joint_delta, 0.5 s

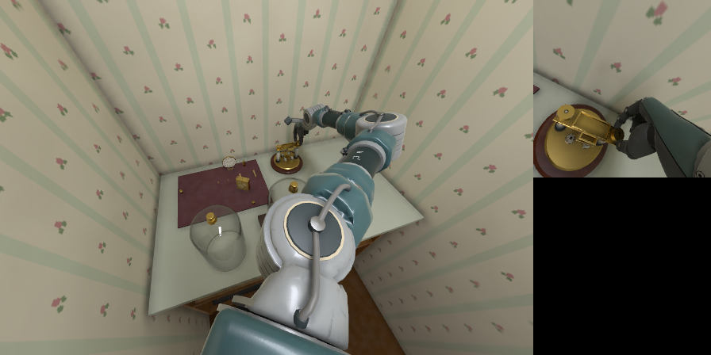R joints 99 116 -119 61 87 -35 16, 140 -826 140, -1 2 -100, 43 -90 -3, 6, tips 6 31 125, 25 59 125, 7 44 69, -10 42 62, -22 41 56. Torso joints 819. Base. Head -73 49. Camera 72 -83 698, 20 -63 -75, -95 -30 0

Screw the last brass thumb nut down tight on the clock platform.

R499500501502499500503494t512507497i492495496m500500499r500500500l500500500 B500500500
